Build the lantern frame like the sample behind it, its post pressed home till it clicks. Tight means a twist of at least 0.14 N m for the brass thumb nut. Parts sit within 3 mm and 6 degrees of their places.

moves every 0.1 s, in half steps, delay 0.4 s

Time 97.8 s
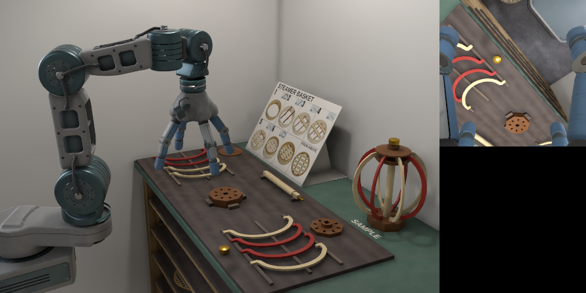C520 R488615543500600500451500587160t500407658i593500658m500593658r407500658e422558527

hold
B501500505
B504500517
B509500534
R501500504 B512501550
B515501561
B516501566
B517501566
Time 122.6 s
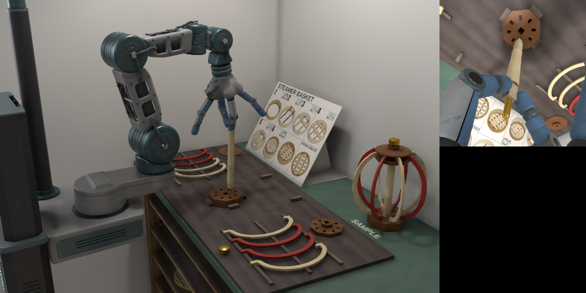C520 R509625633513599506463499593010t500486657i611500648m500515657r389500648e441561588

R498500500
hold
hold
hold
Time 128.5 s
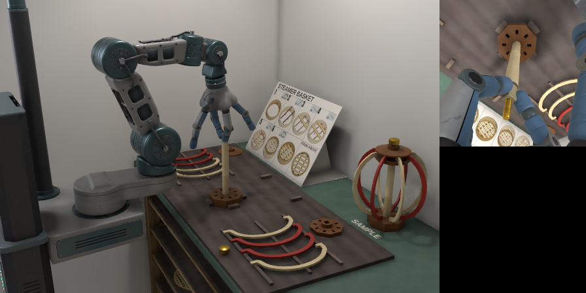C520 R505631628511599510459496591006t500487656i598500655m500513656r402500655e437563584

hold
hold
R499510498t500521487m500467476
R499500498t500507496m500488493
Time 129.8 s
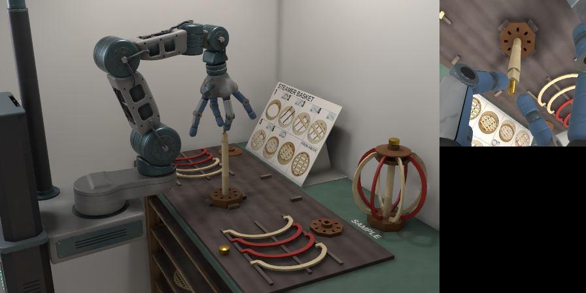C520 R506620628510599507459497591031t500475656i602500653m500525657r398500653e438562584

R579554451501542504500i506500495r494500495
R587562444501546504500
R590564441499548504500
R590566441499550504500
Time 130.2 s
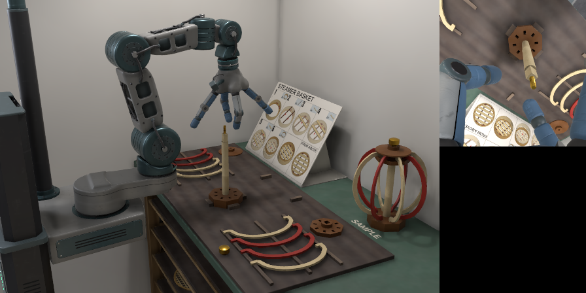C520 R516621623506600503476498597046t500468658i621500641m500533657r379500641e447559590

R592566441500552502500
R592566439500552502500
R592566441498554501500
R594564440498558500500
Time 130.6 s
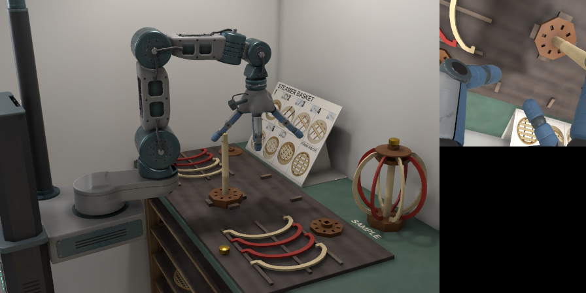C520 R532633612502600502507498600046t500468658i624500638m500533657r376500638e459558592

R594562440498562500500
R592558439498566500500
R589554443498568500500
R575548452499560498500
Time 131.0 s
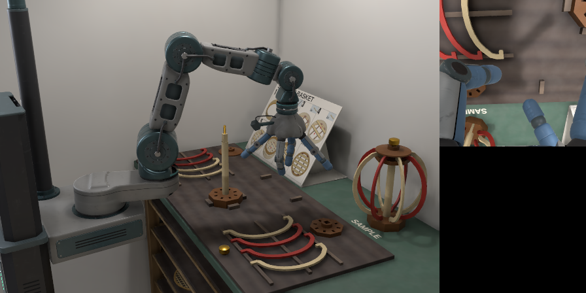C520 R552647599500600501545500590046t500468658i624500638m500533657r376500638e480561591

R560544463501550496500
R538546478501532496500
R521552489499516498500
R507546497499506498500
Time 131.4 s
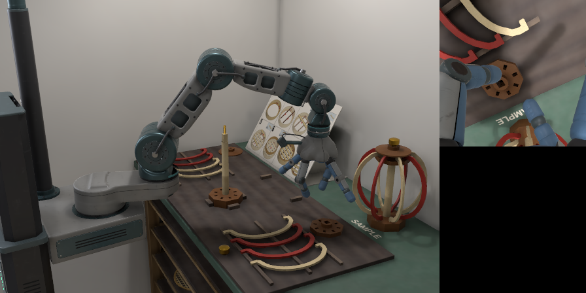C520 R572661584498600500584501555046t500468658i624500638m500533657r376500638e504575587

R502532500
R500516500
hold
hold
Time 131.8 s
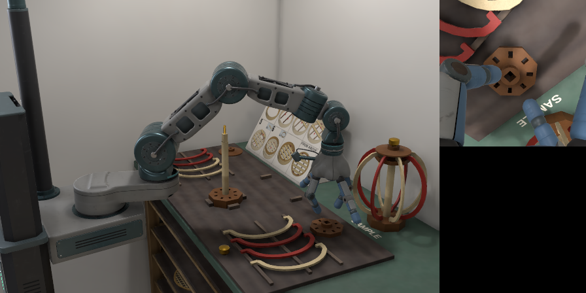C520 R578671581499600500591501541046t500468658i624500638m500533657r376500638e510581585

hold
R500502500
R499506498
R497510497
R497510495
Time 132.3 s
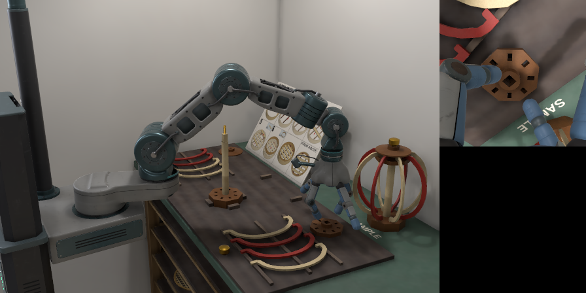C520 R578673581500600500591500541046t500468658i624500638m500533657r376500638e510581585

R499512498
R499512498
R498512500
R500510500
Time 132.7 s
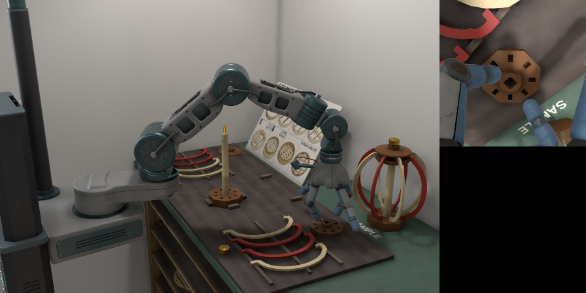C520 R577674581500600500591500541046t500468658i624500638m500533657r376500638e511582585

R500510500
R500510500
R500510500
R500510500
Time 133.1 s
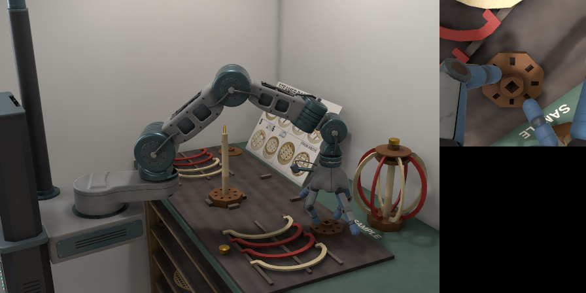C520 R577677580500600500591500541046t500468658i624500638m500533657r376500638e511582584

R500510500
hold
R500500500
Rt500499500
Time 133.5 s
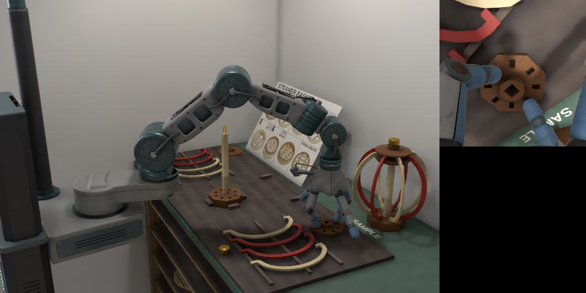C520 R577679580500600500591500541046t500468658i624500638m500533657r376500638e512583584

hold
hold
hold
hold
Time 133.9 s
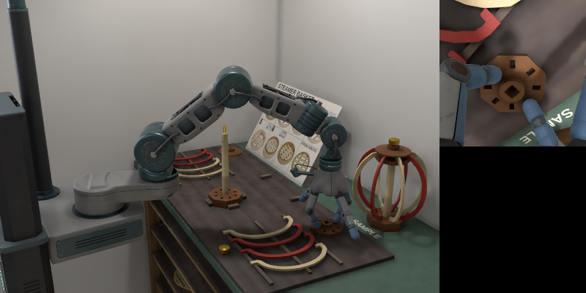C520 R577679580500600500591500541045t500468658i624500638m500533657r376500638e512583584

Rt500505500m500496500
hold
Rt500505500
Rt500505500m500496500
Rt500505500
Rt500505500m500496501
Rt500499500m500496501
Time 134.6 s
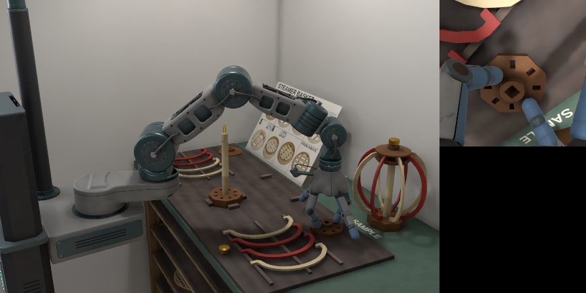C520 R577679580500600500591500541039t500472657i624500638m500530657r376500638e512583584

Rt500498500m500496500
R500500500t500498500m500495500
Rm500494500
hold
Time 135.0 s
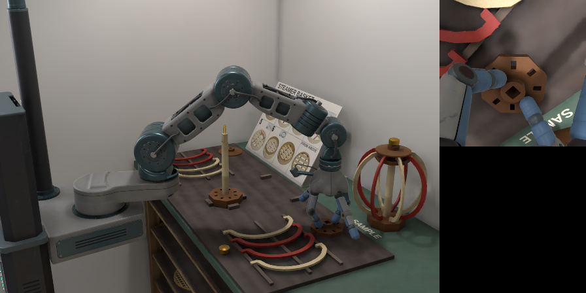C520 R577679580500600500591500541030t500477658i624500638m500526657r376500638e512583584

Rm500494500
Rm500497500
Rt500504498m500494497
Rt500509496i496500503m500490494r504500503
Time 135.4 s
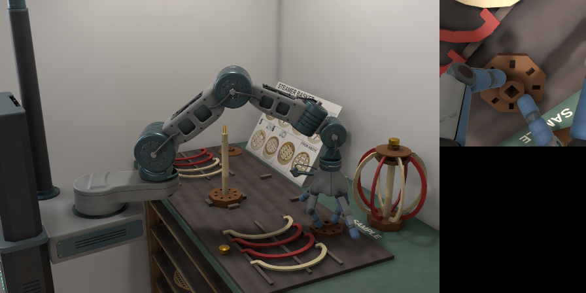C520 R577679580500600500591500541027t500475658i624500638m500521658r376500638e512583584

Rt500512495i493500506m500486492r507500506
R500492500t500510496
R500480500i493500505r507500505
R500460502i493500505r507500505
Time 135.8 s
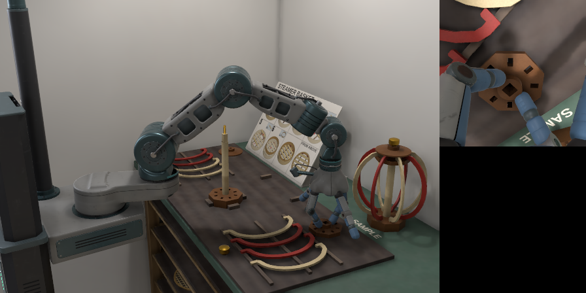C520 R577679580500600500591500541023t500475657i623500639m500517657r377500639e512583584

R497436503i493500505r507500505
R488422507i493500505r507500505
R476418515i493500505r507500505
R461416528i493500504r507500504
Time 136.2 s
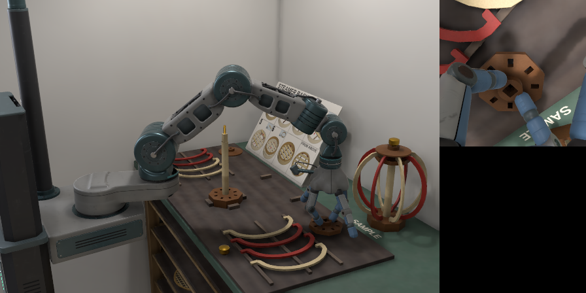C520 R577675580500600500591500541022t500476657i614500646m500517657r386500646e511582585

R444408538i493500504r507500504
R434402544
R430402545501498502500i495500503r505500503
R429404549
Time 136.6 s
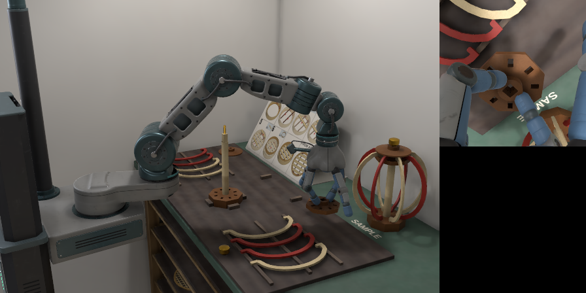C520 R573660583501600500591499541022t500476657i607500651m500517657r393500651e505576586

R427406549
R424408552
R422412554
R422424552
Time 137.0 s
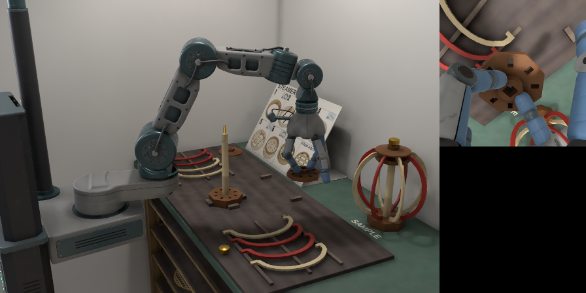C520 R558637593501600500591499541022t500476657i600500655m500517657r400500655e486564592

R427438549500498502500
R429454547
R431466550
R429476551
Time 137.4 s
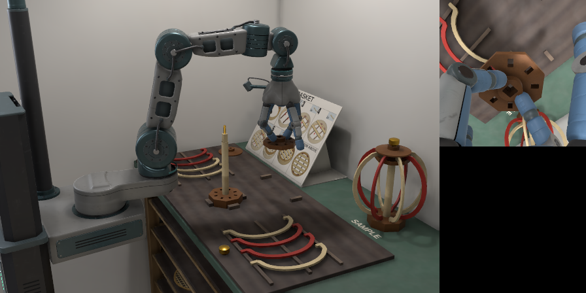C520 R544621603501600500591499541022t500477657i599500656m500517657r401500656e473560595

R425486550
R425494550
R424498552
R434502546
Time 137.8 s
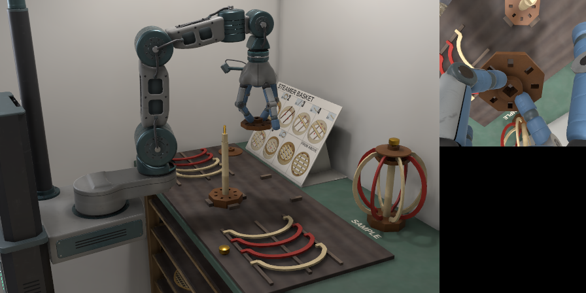C520 R527611615501600500591499542022t500477657i599500656m500517657r401500656e457558598

R449508535
R468516521
R486522509
R498518501
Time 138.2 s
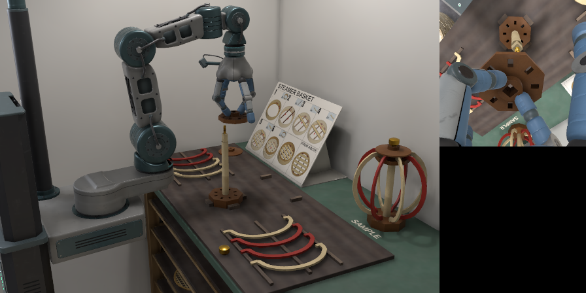C520 R512610625501600500591499542022t500477657i599500656m500517657r401500656e448559599

R500508498
hold
hold
hold
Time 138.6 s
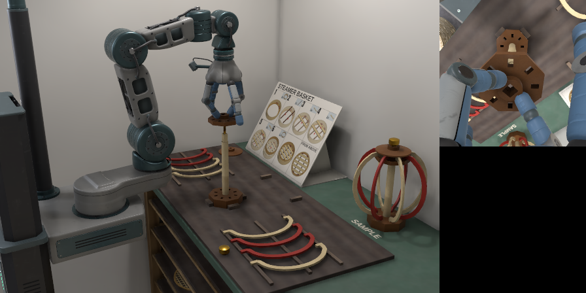C520 R507614629500600500591500542022t500477657i599500656m500517657r401500656e442560599

R503508503
R505516503
R503526503500502500500
R500530500
R500530500
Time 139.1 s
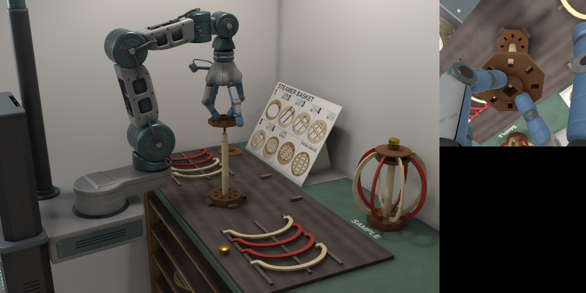C520 R507615629500600500591500542022t500477657i599500656m500517657r401500656e442560599

R500524500
R500514500
hold
hold
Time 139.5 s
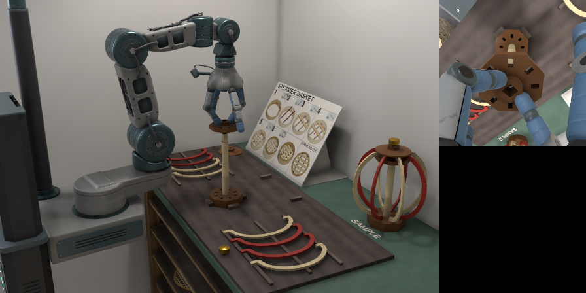C520 R507620629500600500591500541022t500477657i599500656m500517657r401500656e442560599

R500500500
R500500500500498498500
R500502498
R500504498
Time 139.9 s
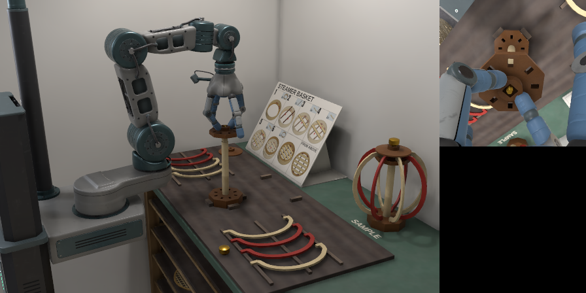C520 R507623629500600500591500541022t500477657i599500656m500517657r401500656e442560599

R500508500
R500510500
R500498500
hold
hold
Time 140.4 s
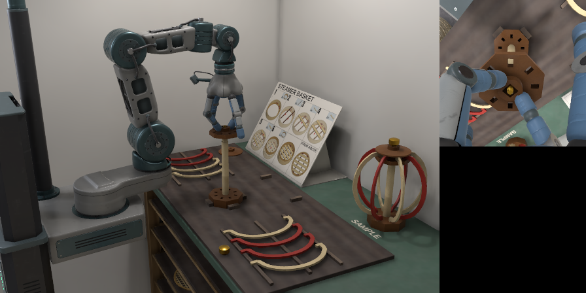C520 R507624629501600500591499542022t500477657i599500656m500517657r401500656e441560599

hold
hold
hold
R500498500
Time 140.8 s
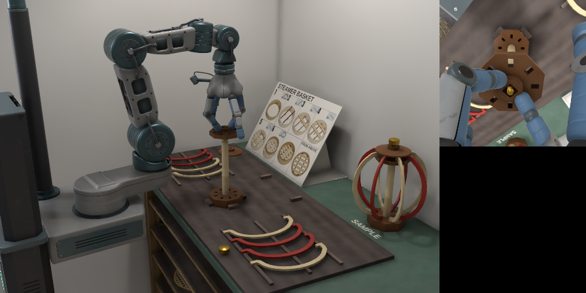C520 R507624629501600500591499542022t500477657i599500656m500517657r401500656e441560599

R500496500
hold
hold
hold
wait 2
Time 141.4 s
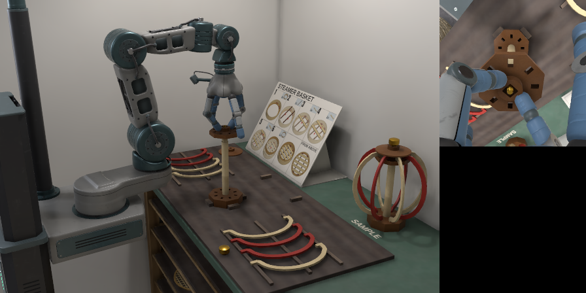C520 R507623629501600500591499542022t500477657i599500656m500517657r401500656e441560599

R500504498500502500500
R500508498
R500510500
R500510500
R500510500
R500510500
R500510500
